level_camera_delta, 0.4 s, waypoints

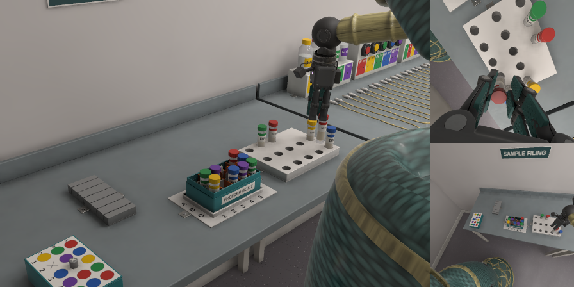R 311 511 1257, -1 100 -1, 4 1 100, 27. Base. Camera 669, 1 44 90, 100 -3 0

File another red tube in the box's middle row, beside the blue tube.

R448443462500500500494 B500500500
